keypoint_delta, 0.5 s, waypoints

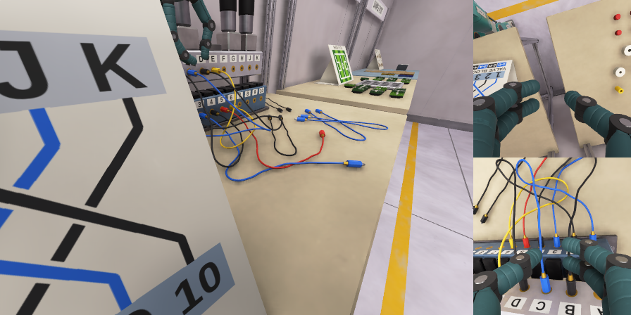R -86 0 423, 18 97 17, -73 24 -64, 21, tips 0 -20 146, 12 19 147, -12 19 146. L -428 -155 -307, 0 100 -2, -88 -1 -47, 27, tips 0 22 146, 12 -21 147, -12 -21 147. Base. Head -46 32. Camera 207, 0 52 85, 100 0 0

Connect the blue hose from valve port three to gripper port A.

R627500477512506429481501486t500499500i500501500m500501500 L500500501496500497504500501t500499500i500501500m500500500 B500500500
